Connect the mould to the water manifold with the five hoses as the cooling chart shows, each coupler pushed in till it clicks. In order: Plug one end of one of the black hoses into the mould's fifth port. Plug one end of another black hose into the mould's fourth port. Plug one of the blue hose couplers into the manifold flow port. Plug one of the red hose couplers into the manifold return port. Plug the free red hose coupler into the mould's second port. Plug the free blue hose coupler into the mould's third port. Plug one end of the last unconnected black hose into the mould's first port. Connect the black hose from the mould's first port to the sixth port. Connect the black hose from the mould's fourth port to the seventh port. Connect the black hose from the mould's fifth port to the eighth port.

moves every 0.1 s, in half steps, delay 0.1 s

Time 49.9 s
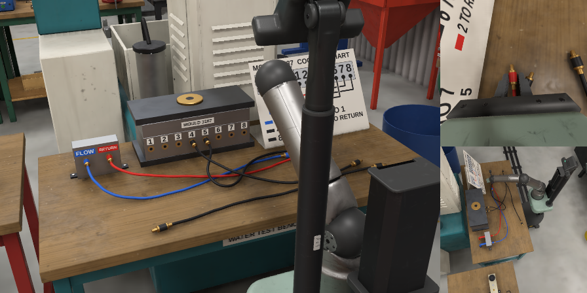C527 R578691615550582528549500413022e527597524

hold
R499500498500500500479
hold
hold
hold
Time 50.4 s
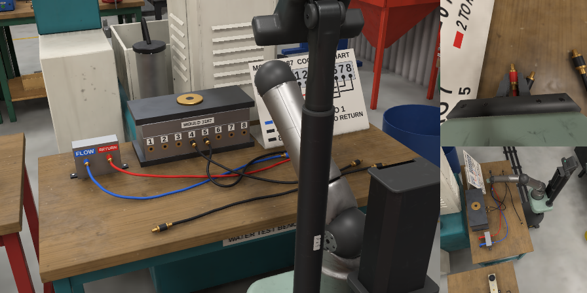C527 R578691615550582529549500413017e527596524

R500494500
R494468500500494500500
R484438498500488500500
R461426490500480500500
R437428485500474500500
R419442481500472500500
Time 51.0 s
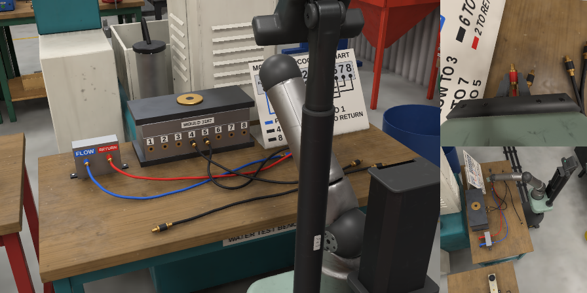C527 R571678614546582534560500420017e530587512

R409456479500470500500
R405468479500470500500
R402476478498472501500
R399482476498472501500
R399484475500470500500
